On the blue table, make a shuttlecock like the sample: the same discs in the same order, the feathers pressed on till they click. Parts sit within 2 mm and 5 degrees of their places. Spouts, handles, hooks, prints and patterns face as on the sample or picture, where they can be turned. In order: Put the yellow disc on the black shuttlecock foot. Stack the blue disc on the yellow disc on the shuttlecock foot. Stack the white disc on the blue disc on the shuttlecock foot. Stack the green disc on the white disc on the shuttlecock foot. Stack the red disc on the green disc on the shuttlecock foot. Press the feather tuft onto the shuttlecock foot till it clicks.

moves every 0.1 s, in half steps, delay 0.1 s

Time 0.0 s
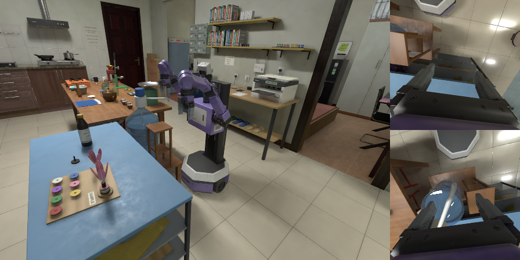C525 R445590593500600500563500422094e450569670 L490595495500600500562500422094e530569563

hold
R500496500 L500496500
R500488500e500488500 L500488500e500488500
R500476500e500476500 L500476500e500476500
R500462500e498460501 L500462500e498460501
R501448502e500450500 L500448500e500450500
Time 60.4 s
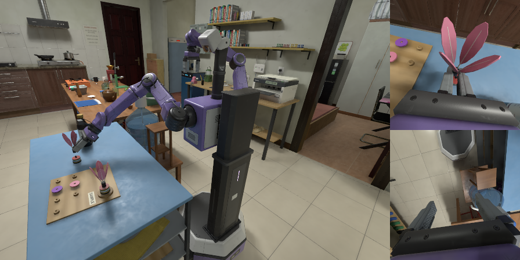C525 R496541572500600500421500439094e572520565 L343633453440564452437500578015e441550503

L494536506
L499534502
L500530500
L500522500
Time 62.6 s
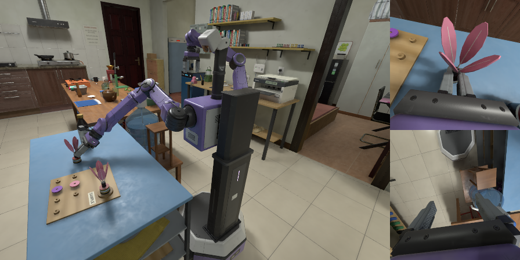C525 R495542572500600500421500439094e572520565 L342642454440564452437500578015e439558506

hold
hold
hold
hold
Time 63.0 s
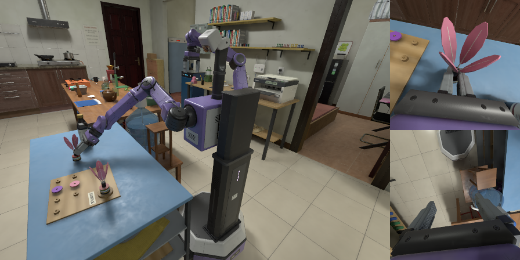C525 R496541572500600500421500439094e572520565 L343639454440564452437500578015e439555505

hold
L500506500
L500514500
L500520500
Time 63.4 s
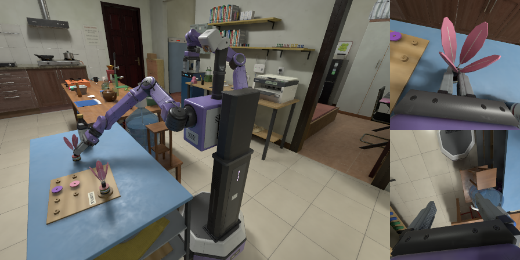C525 R496541572500600500421500439094e572520565 L343639454440564452437500578015e439555505

L500522500
hold
hold
L500504500
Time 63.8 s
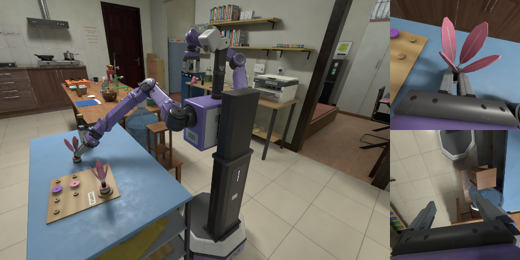C525 R496541572500600500421500439094e572520565 L342642454440564452437500578015e439557505

hold
hold
hold
L500500500500500500529
hold
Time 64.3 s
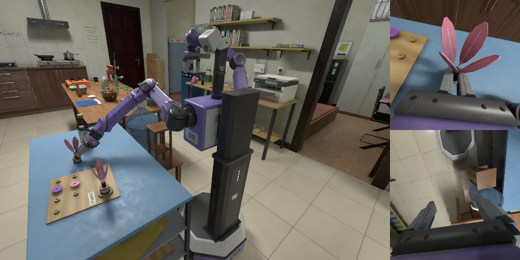C525 R496541572500600500421500439094e572520565 L342642454440564452437500578015e438558506

hold
hold
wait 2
Le496490491
Le492484486
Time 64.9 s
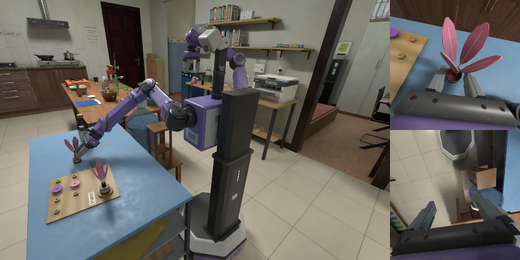C525 R496541572500600500421500439094e572520565 L342643454440564452437500578044e438558506

Le490478481
Le488480480
Le488476475
Le487474473
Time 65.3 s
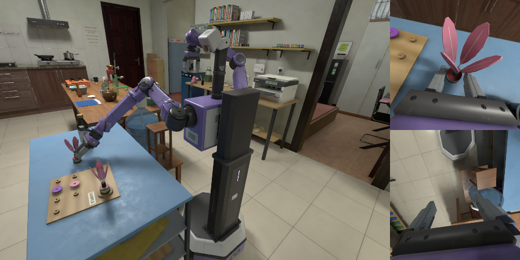C525 R496541572500600500421500439094e572520565 L342643454440564452437500578044e437555503

Le485472469
L507492504e494468474
L519480515e510462485
L531466526
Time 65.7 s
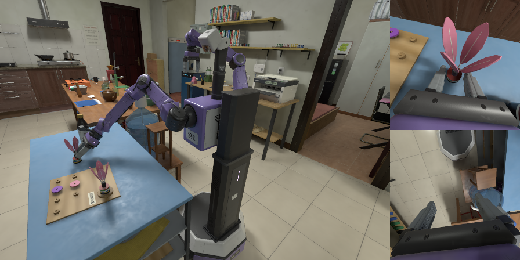C525 R496541572500600500421500439094e572520565 L343642454440564452437500578044e435551499

L542452536
L548444537
L551436539
L553428540
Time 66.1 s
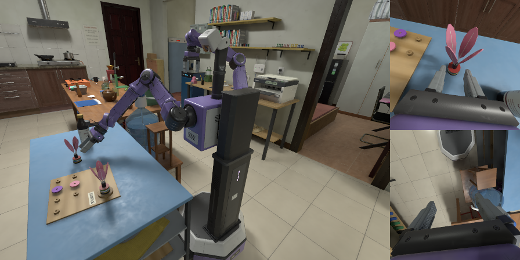C525 R496541572500600500421500439094e572520565 L349635459440564452438500578044e441544499

L554420543
L552420542
L545430534
L532450524
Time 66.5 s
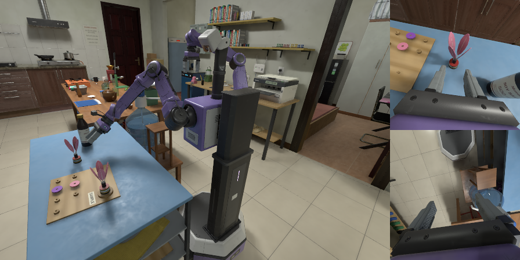C525 R496541572500600500421500439094e572520565 L357623466440564453438499578044e451533496

L517472514
hold
hold
hold
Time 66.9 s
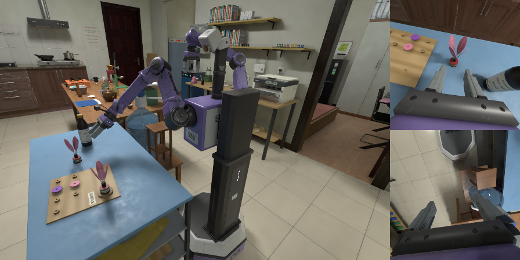C525 R496541572500600500421500439094e572520565 L360618468440564452438500578044e457528494

hold
hold
hold
hold
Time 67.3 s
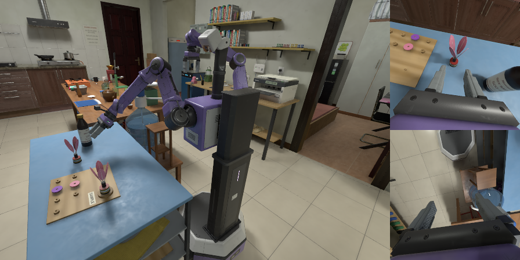C525 R496541572500600500421500439094e572520565 L360618468440564452437500578044e457528494

hold
hold
hold
hold
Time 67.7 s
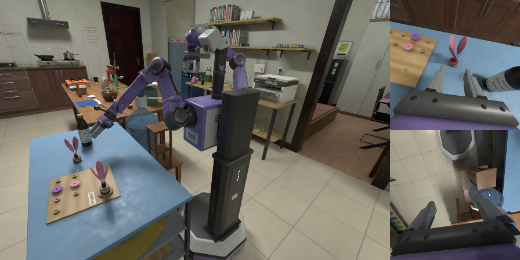C525 R496541572500600500421500439094e572520565 L360618468440564452437500578044e457528494

done
